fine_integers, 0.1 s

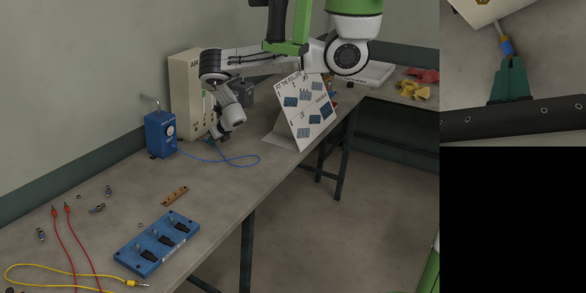R 874 -141 19, 62 -17 -77, -26 -96 0, 4. Base. Camera 44 1003 798, 49 -72 -49, -82 -57 0
87393,-14141,1933,28452,-3820,10372,360,0,0,0

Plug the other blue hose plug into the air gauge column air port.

87408,-14136,1894,28462,-3807,10371,2660,-16,0,1
